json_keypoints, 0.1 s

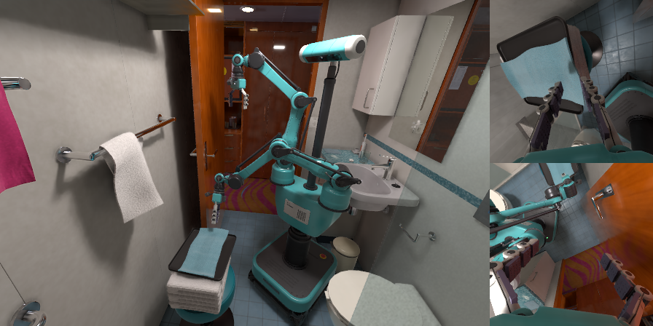R 227 -425 1300, 0 0 -100, 0 -100 0, 116. L 490 -316 667, 38 26 -88, -72 -51 -47, 37. Camera 1061 504 1479, -64 -65 -40, -72 69 3
{"right": {"points": [227.0, -425.7, 1420.1, 226.8, -357.5, 1300.2, 226.8, -493.5, 1300.0]}, "left": {"points": [444.3, -347.3, 773.6, 469.7, -330.0, 654.2, 510.9, -301.1, 680.8]}}

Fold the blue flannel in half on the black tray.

{"right": {"points": [227.2, -425.7, 1420.0, 227.1, -357.6, 1300.0, 227.0, -493.6, 1299.9]}, "left": {"points": [445.4, -353.6, 759.2, 463.2, -339.6, 635.5, 515.1, -297.9, 670.5]}}
